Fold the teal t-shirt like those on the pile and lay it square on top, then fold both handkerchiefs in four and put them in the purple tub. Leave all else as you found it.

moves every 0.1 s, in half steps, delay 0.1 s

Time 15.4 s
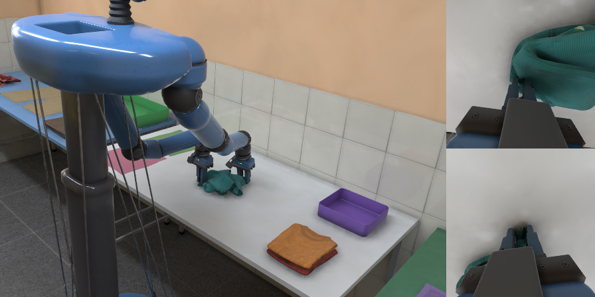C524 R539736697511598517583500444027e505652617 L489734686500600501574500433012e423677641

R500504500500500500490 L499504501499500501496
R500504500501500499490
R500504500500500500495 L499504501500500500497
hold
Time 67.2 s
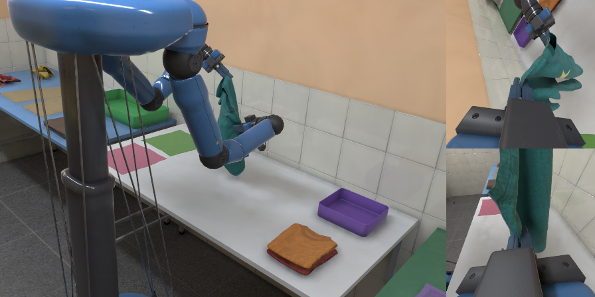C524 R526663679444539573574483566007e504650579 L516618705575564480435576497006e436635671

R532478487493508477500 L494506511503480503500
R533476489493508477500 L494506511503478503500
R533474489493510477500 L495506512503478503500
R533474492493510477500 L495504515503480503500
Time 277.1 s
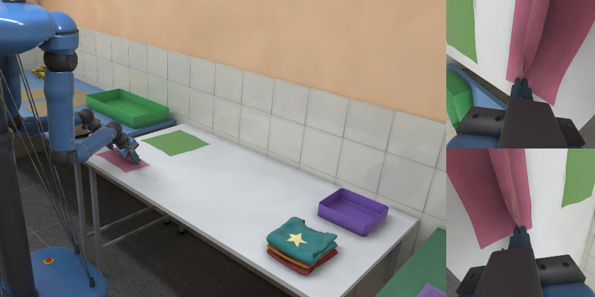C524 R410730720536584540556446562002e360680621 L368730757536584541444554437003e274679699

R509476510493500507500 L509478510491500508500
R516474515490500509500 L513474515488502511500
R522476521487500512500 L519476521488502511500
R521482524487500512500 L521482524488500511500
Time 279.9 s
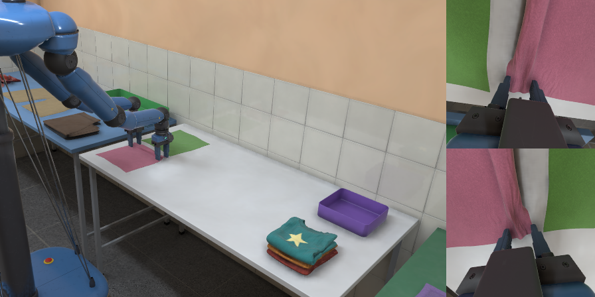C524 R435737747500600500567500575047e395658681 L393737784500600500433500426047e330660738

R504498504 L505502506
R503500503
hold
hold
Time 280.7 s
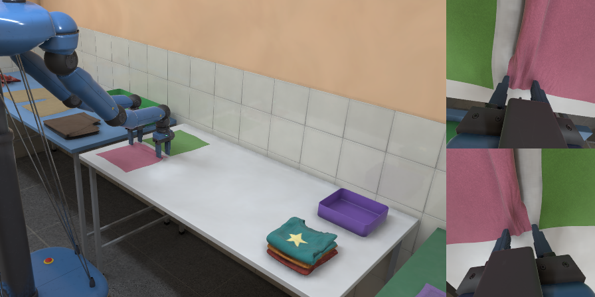C524 R436733748500600500567500575047e394658681 L393733785500600500433500425049e330660737

R471482467 L471482467
R469490466 L471488467
R469496466 L471496467
R469500466 L469500466
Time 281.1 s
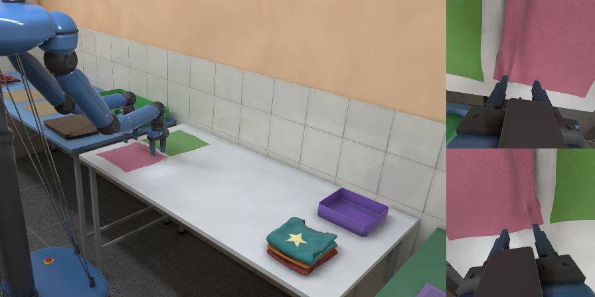C524 R430728741500600500567500574052e389666673 L387728778500600500433500425052e323667731

R469502466 L469502466
R471504467 L471502467
R476504473 L476502473
R483502481 L483504481
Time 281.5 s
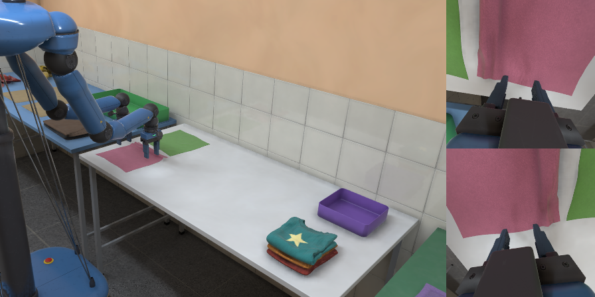C524 R424728735500600500567500575052e383671664 L382729772500600500433500425052e315672725

R492502491 L492504491
R497502497
L500500500
hold
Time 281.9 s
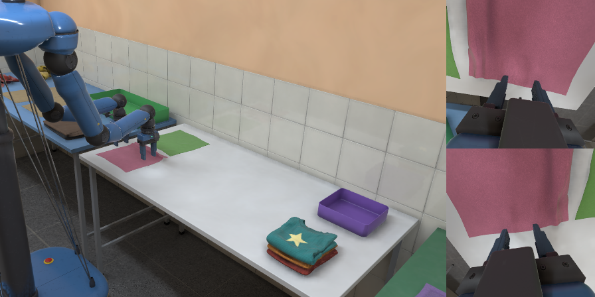C524 R421729731500600500567500575052e381673662 L379729768500600500433500425052e313673723

R501500499
R500506497500502500500 L498506504500502500500
R500514494500504500500 L498514510
R500518494 L498518510500502500500
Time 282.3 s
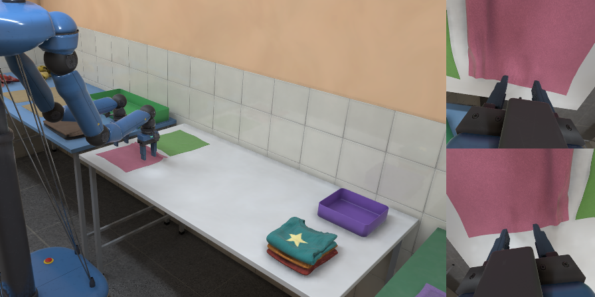C524 R421730731500600500567500574052e381673662 L378730769500600500433500426052e313673723

R502520496501502501500 L498518507500504500500
R501520499 L500518503
R501518499 L499518501
R501514499 L500514500
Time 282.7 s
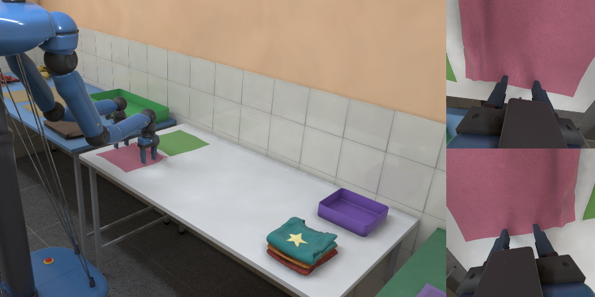C524 R421734730500600500568500573052e381673661 L378734770500600500432500427052e313673724

R500510500 L500510500
hold
hold
hold
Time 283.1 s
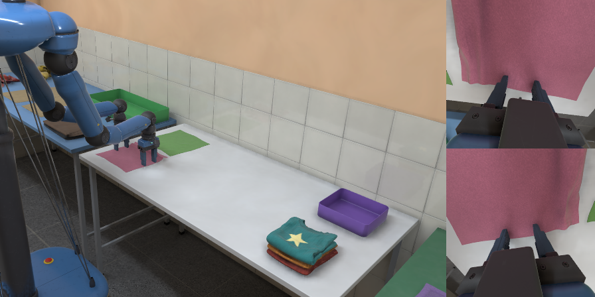C524 R421737730500600500568500573052e381673661 L378736770500600500431500427052e313673724

hold
R499502499 L500502500
L500504500
R500502500
R500504500 L499504499
L500506500
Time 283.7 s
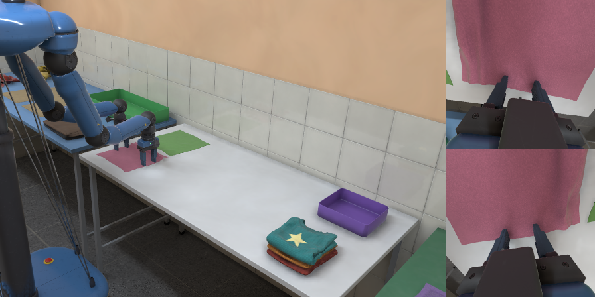C524 R421737730500600500568500573052e381673661 L378737770500600500431500427052e313673724

R500504500500500500496 L500506500500500500495
hold
R500506500
hold
hold
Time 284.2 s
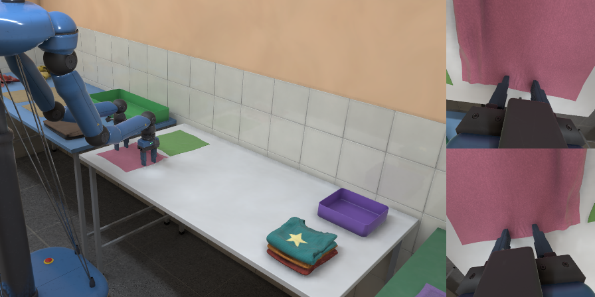C524 R421737730500600500568500573048e381673661 L378737770500600500431500427047e313673724

hold
R500504500500500500495 L499506501500500500496
hold
R503506500
hold
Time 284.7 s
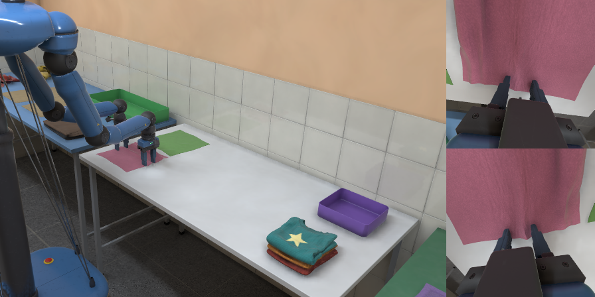C524 R421737730500600500568500573043e381673661 L378737770500600500431500427043e313673724

hold
R500504500
hold
hold
R500506500
hold
hold
R500504500
hold
hold
R500506500
hold
hold
R500504500
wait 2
R500506500
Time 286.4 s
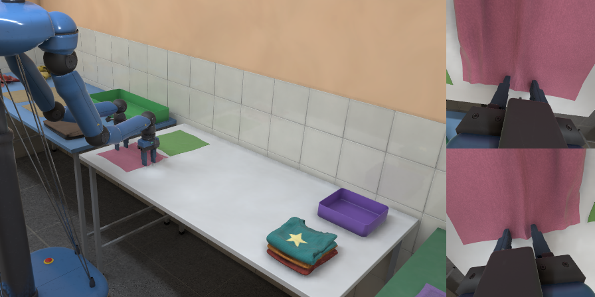C524 R421737730500600500568500573043e381673661 L378737770500600500432500427043e313673724

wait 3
R500504500
hold
hold
R500506500
hold
hold
R500504500
hold
R500506500
hold
hold
R500504500
hold
R500506500
hold
hold
R500504500
hold
R500506500
hold
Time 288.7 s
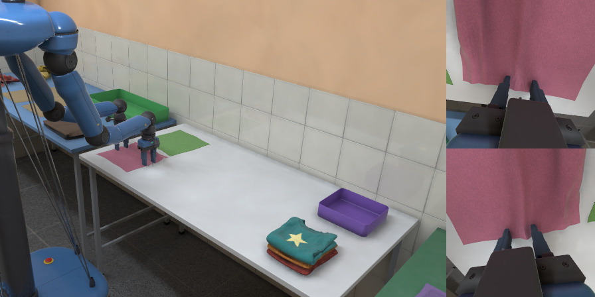C524 R421737730500600500568500573043e381673661 L378737770500600500432500427043e313673724

hold
R500504500
hold
R500506500
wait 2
R500504500500500500496 L500508500499500501495
hold
R500506500 L497506500500500500500
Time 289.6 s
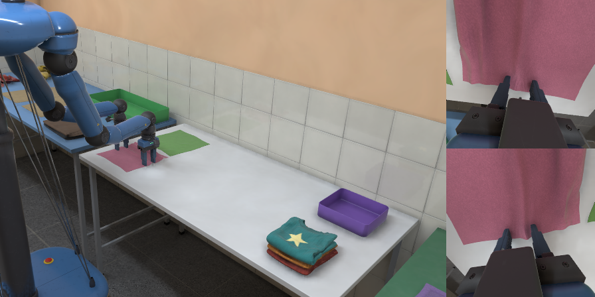C524 R421737730500600500568500573043e381673661 L378737770500600500432500427043e313673724

hold
hold
R500504500
R500504500500500500496 L499508499499500501496
L497506500
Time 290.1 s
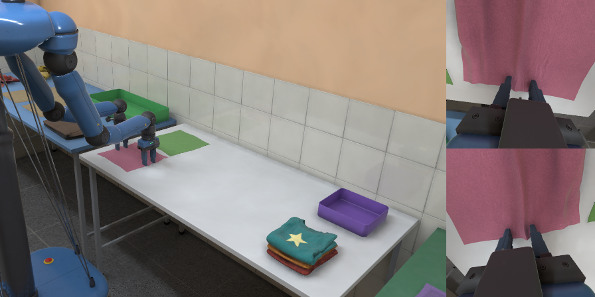C524 R421737730500600500568500573039e381673661 L378737770500600500432500427038e313673724

R500506500
hold
hold
R501504499
hold
R500506500
hold
hold
hold
R500504500
hold
R500506500
hold
hold
hold
R500504500
hold
R500506500
hold
hold
hold
hold
R500504500
hold
hold
R500506500
hold
hold
hold
hold
R500504500
hold
R500506500
hold
hold
hold
hold
R500504500
hold
hold
R500506500
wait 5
R500504500
hold
R500506500500500500495 L499504499501500501496
hold
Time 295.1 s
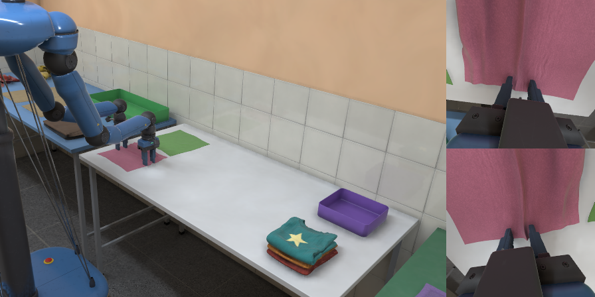C524 R421737730500600500568500573035e381673661 L378737770500600500432500427034e313673724

L499506501499500501496
hold
R500504500
hold
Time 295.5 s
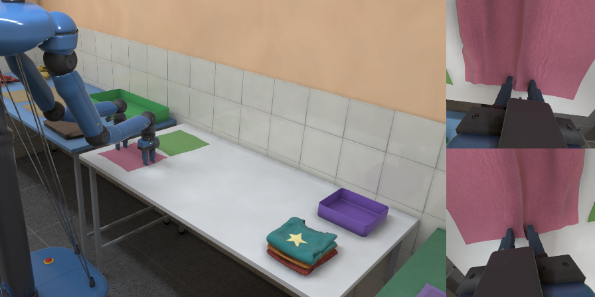C524 R421737730500600500568500573030e381673661 L378737770500600500432500427034e313673724

R500506500
hold
L499508499500500500497
hold
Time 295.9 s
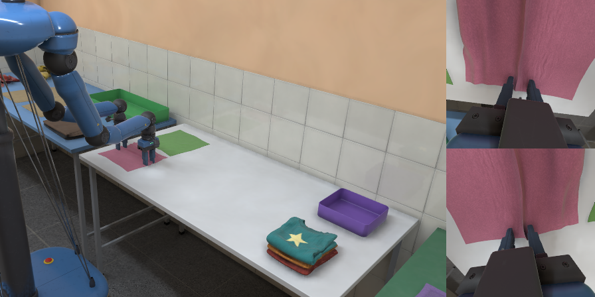C524 R421737730500600500568500573030e381673661 L378737771500600500432500427028e313673724

R501506499500500500496 L499506499499500501497
hold
L499508501
hold
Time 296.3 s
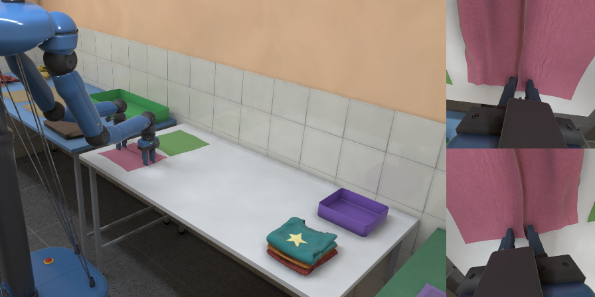C524 R421737730500600500568500573030e381673661 L378737770500600500432500427025e313673724

hold
L499506501
R501506501500500500495 L499506501500500500497
hold
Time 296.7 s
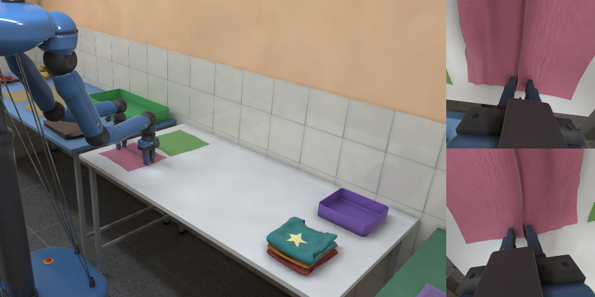C524 R421737730500600500568500573021e381673661 L378737770500600500432500427025e313673724

R501504499
hold
R500506500
hold
hold
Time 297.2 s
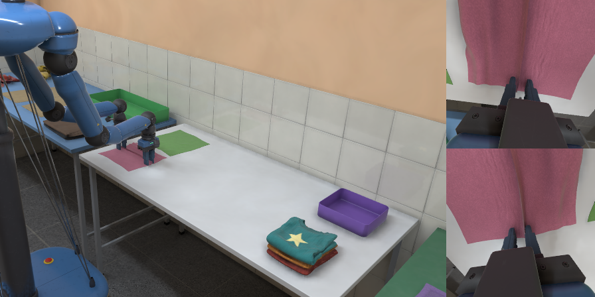C524 R422737730500600500568500573021e381673661 L378737770500600500432500427022e313673724

hold
hold
hold
hold
hold
R500504500
hold
R500506500
hold
hold
hold
hold
hold
hold
hold
hold
R500504500
hold
R500506500
hold
hold
hold
hold
hold
hold
hold
hold
R500504500
hold
R500506500
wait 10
R500504500
hold
R500506500
R500506500500500500496 L497504500500500500495
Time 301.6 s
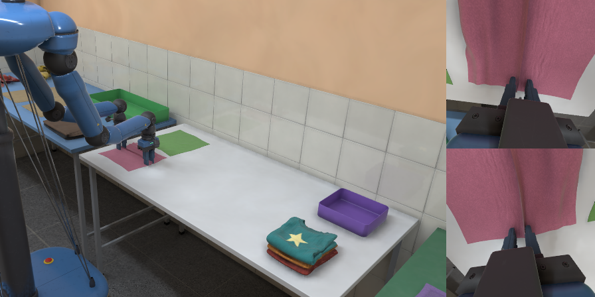C524 R422737730500600500568500573021e381673661 L378737771500600500432500427022e313673724

hold
L499506501
hold
R501504499500500500495 L500506500499500501495
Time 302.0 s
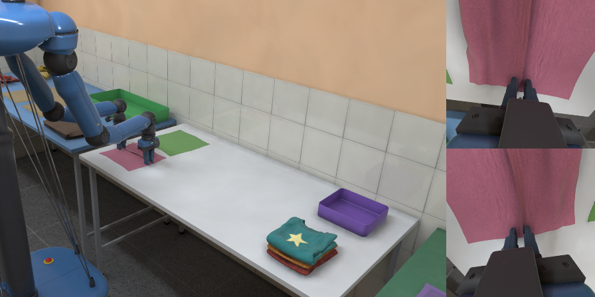C524 R422737730500600500568500573018e381673661 L378737770500600500432500427017e313673724

hold
R501506499500500500496 L499506501500500500496
hold
L497506500501500501497
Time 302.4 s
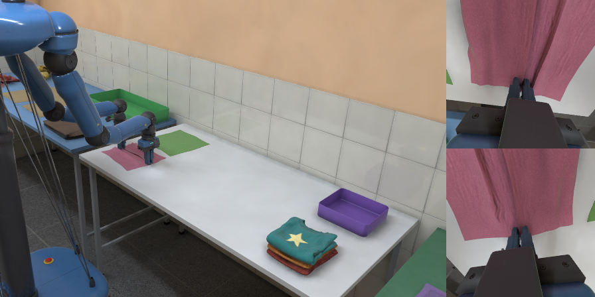C524 R422737730500600501568500573009e381673661 L378737771500600500432500427009e313673724

hold
L497506500499500501505
hold
R501508499
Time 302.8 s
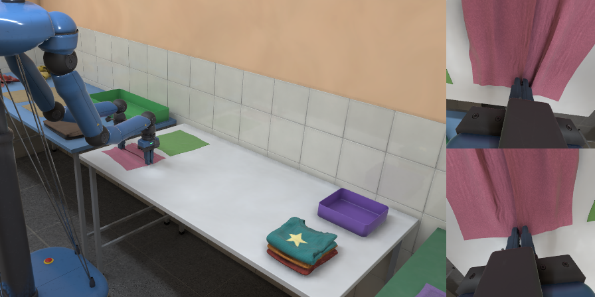C524 R422737730500600501568499573009e381673661 L378737771500600500432500427004e313673724

hold
R501506499 L499508501
hold
R501506499500500500497 L499506501500500500497
hold
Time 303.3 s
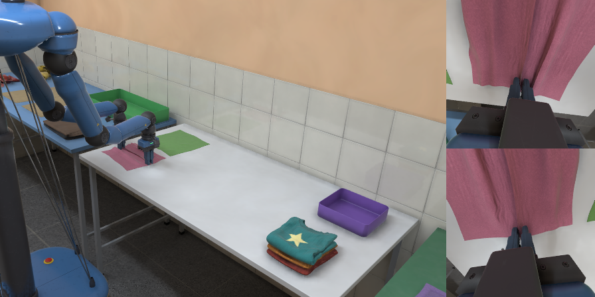C524 R422737730500600501568499573009e381673661 L378737771500600500432500427008e313673724

hold
L499506501500500500506
R500506497499500501495 L497506500499500501495
hold
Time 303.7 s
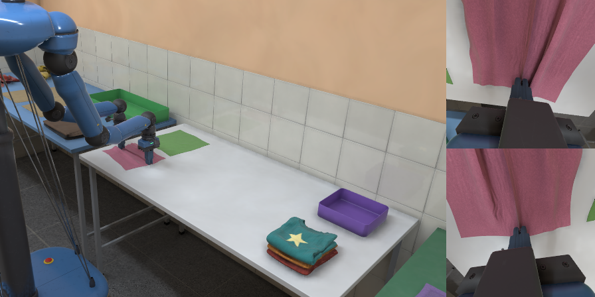C524 R422737730500600501568499573003e381673661 L378737771500600500432500427003e313673724

hold
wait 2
R500508497
hold
hold
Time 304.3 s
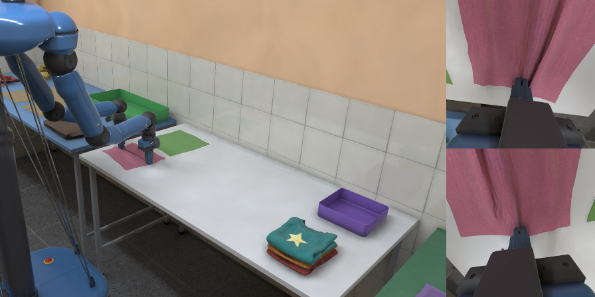C524 R422737730500600501568500573002e381673661 L378737771500600500432500427002e313673724

R500498497 L499496501501500501500
R500488497 L497486500
R501472499499500499500 L499472501
R500460500 L499462501500498500500
R500456500500500497500 L500458500501498499500
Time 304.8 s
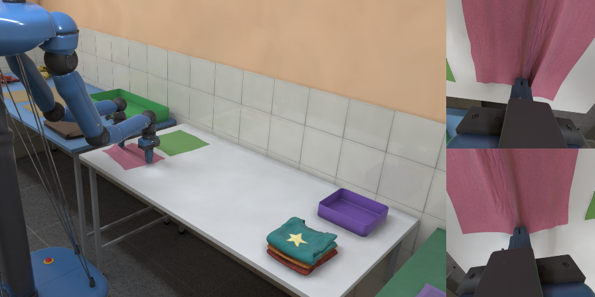C524 R422734730500600500568500573002e381673660 L378733771500600500432500427002e313673724

R501456499502500496500 L500458500503500497500
R500458497504502496500 L500458500506502497500
R500460497506502495500 L501458501507502496500
R500458497505502493500 L503458500507502493500
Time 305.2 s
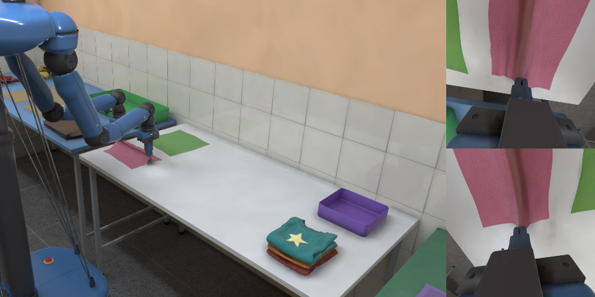C524 R422724730502600502569497573002e380674660 L378724771502600503432503427002e312674723

R502456496505502493500 L503458500507502493500
R502458496507504493500 L506458500507504493500
R502460493509506492500 L510458502507506493500
R502460490508508490500 L511460501509506492500
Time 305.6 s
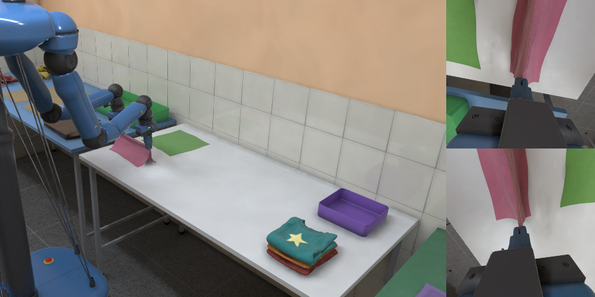C524 R422715729507599507570490571002e379675657 L379715771507599508430511429002e311674722

R503460489508508490500 L514460501509506492500
R502468490507506493500 L511468501507506493500
R502478493504504496500 L508478500506504495500
R502488496 L506490500
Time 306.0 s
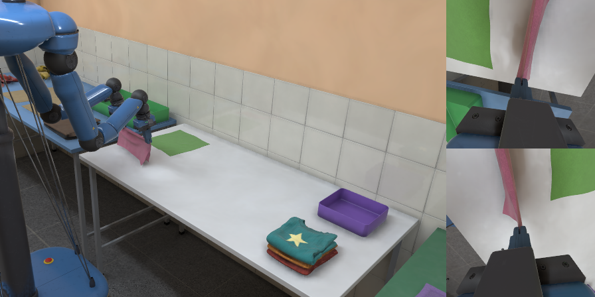C524 R422706727514598513573481566002e377676654 L382706771514598514428519433002e311674721

L503496500
hold
hold
R500500500501500499500
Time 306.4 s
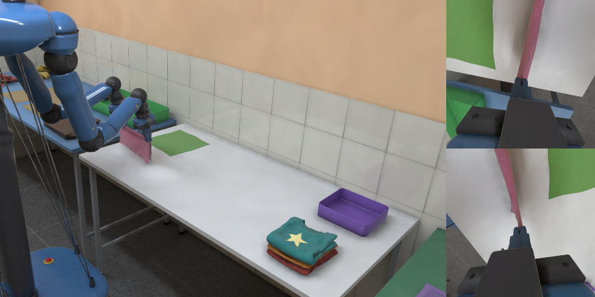C524 R423705726515598513573480565002e377676654 L382705771515598515428521434002e311674721

hold
hold
hold
hold
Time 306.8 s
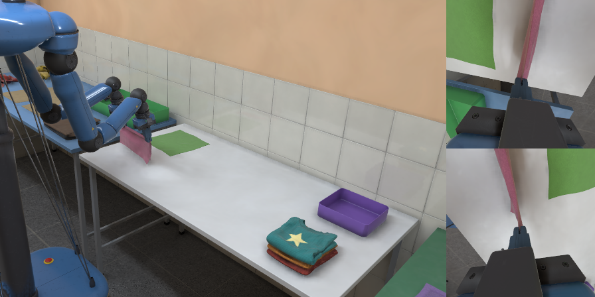C524 R423705726515598514573479565002e377676653 L382705771515598515428521434002e311674721

hold
hold
hold
hold
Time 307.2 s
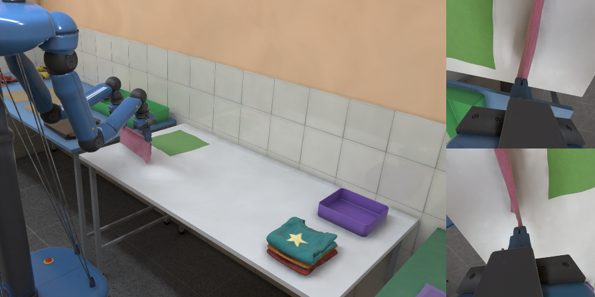C524 R423705726515598514573479565002e377676653 L382705771515598515428521434002e311674721

hold
hold
hold
hold
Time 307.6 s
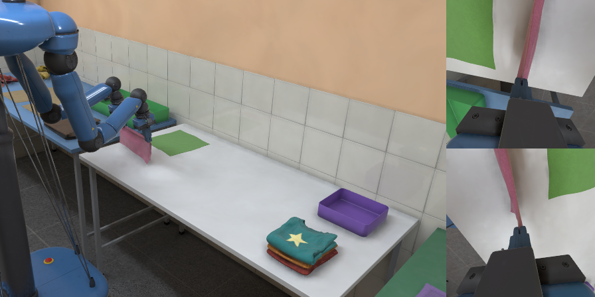C524 R423705726515598514573479565002e377676653 L382705771515598515428521434002e311674721

hold
hold
hold
hold
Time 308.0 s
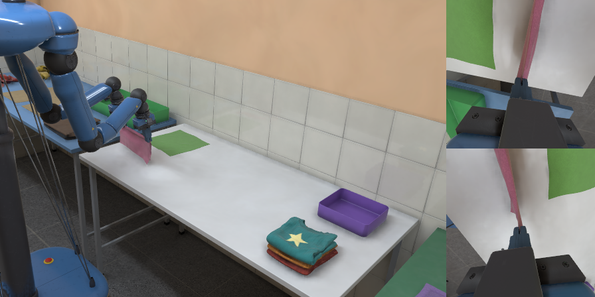C524 R423705726515598514573479565002e377676653 L382705771515598515428521434002e311674721

hold
hold
R505498493499504499500 L511498501499506499500
R512498486500510497500 L527498500500510497500
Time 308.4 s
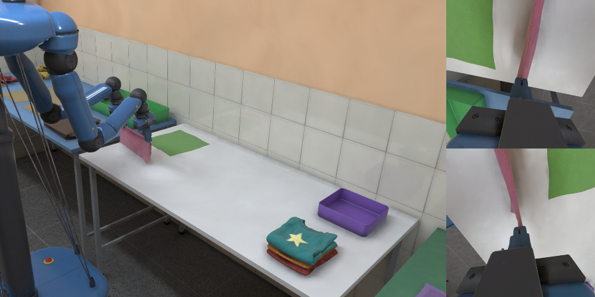C524 R423705726516598514573479565002e377676653 L383705771515598514427521434002e311674721

R518498478501514499500 L543498499501516499500
R523496471501518499500 L554496497501520499500
R523496469502522496500 L560496495502522496500
R521498470502522496500 L560498495502522496500
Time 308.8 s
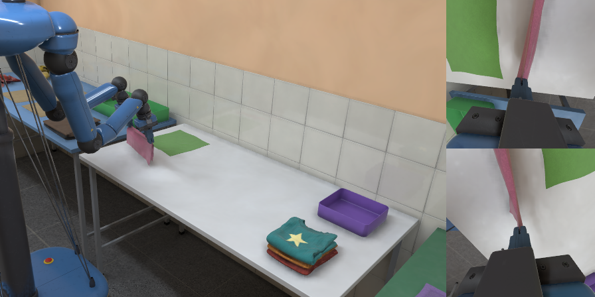C524 R426704722518598513579478558002e377677651 L391704771517598513421522443002e316672723

R520498471503520497500 L558498493502522496500
R520498471503520497500 L557498492502522496500
R520498471500522497500 L557498489502522496500
R519498470500522497500 L556498487500520497500
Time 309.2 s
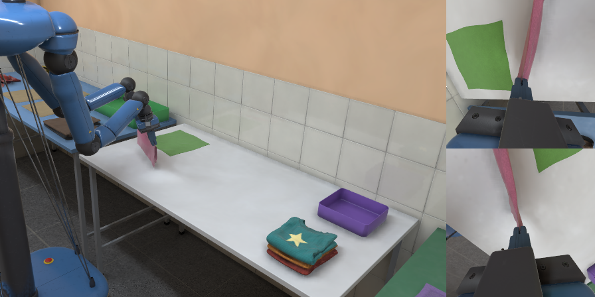C524 R431704715523597511587475542002e376678648 L406704769522597510412525459002e324668725

R519500470502520496500 L556498484500520497500
R517500471500520497500 L558498483502520496500
R517500474500518497500 L556498482502518496500
R515500475500516497500 L555500480500516497500
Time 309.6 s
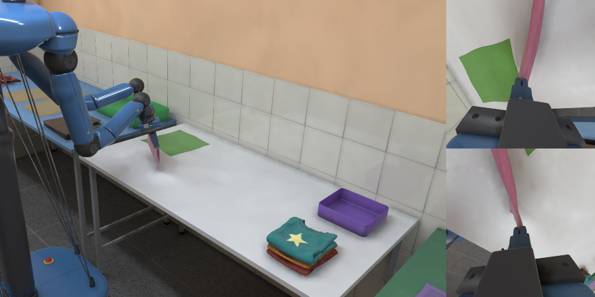C524 R435704708526596508592473527002e375678646 L419704765526596507408527473002e332663727

R514500477500516497500 L553500479500516497500
R514502477500516497500 L553500479500516497500
R515502475500516497500 L553500479500516497500
R514502474500518497500 L552502477500518497500
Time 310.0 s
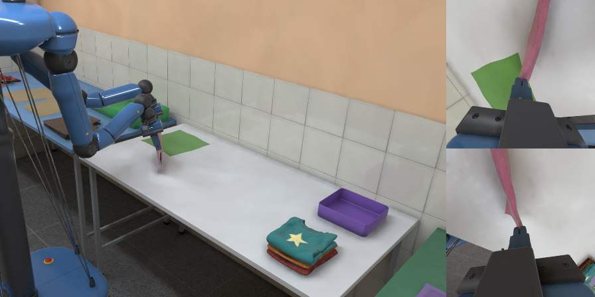C524 R439705703529596505594471516002e375678644 L431704761528596504405528484002e340657727

R511504474500520497500 L551504476502520496500
R506506473500522497500 L545504481502522496500
R491510478502522496500 L525510489500522494500
R474518486500518494500 L500516494500518494500
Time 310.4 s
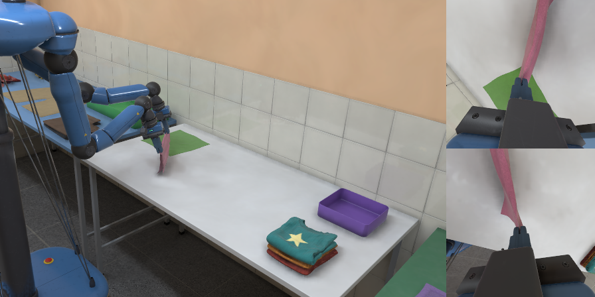C524 R441705698531595501595469503002e374679642 L441705757530595500405530498002e348649728

R460524498500512494500 L482524500500512494500
R455526503499508493500 L471526504500508492500
R456530505499504490500 L463530504499504487500
R457532503501502486500 L460532504498502486500
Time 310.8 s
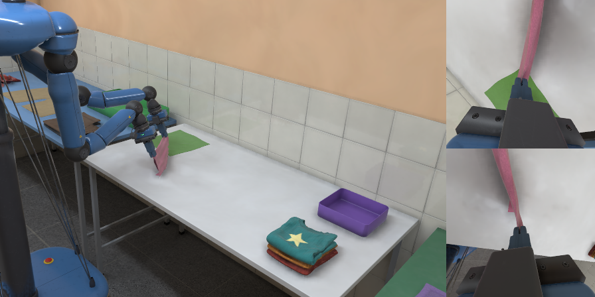C524 R432711697536593497593463493002e368680637 L437711756536593497407536508002e344654728

R457530503499500484500 L457532503499500484500
R459530502499500484500 L457530503499500484500
R459532502499500484500 L456530502498500483500
R457534503498500483500 L457532503498500483500
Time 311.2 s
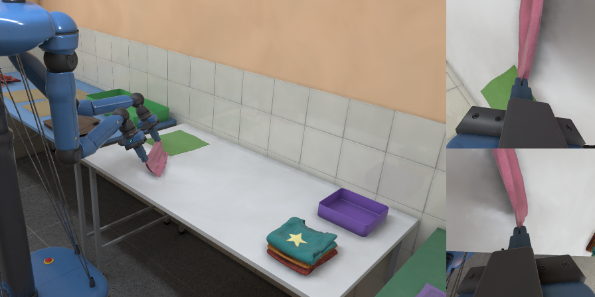C524 R423718698547588496588453492002e363680629 L428718757547588496412547508002e330665725

R457532503498500483500 L459532505498500483500
R459532505498500483500 L459532505498500483500
R459532505499500484500 L459534502498500483500
R460532504501500486500 L460534504499500484500
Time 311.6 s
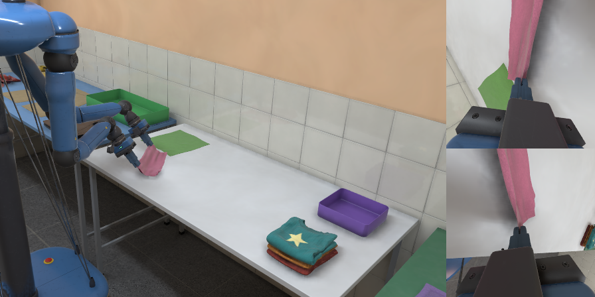C524 R414726699559581495580441493002e362680624 L418725758558581494419558507002e317672722

R464530502499500487500 L464528502501500486500
R472524501499500490500 L470522503501500489500
R479518500499500493500 L479518503499500493500
R484512501499500496500 L486512502499500496500
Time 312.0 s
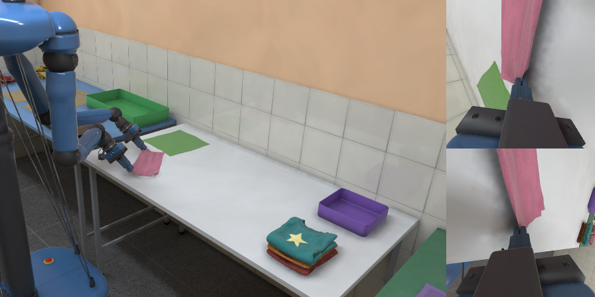C524 R407731699566575495575434493002e363680623 L412731758565576494424565507002e307676718

R493506501 L492508500500500497500
hold
hold
hold
hold
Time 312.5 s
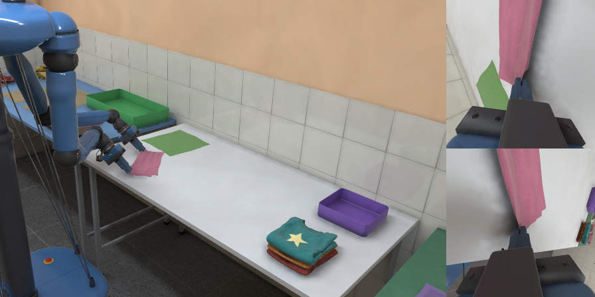C524 R405733699567574494574433494002e364680623 L410733759567574494426567507002e305677718

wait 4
R489500499500500497500 L493498501499498499500
R479498500500500497512 L484498503499498496512
R476498500500500497500 L480498502
R477496502499500496519 L479498500499500496519
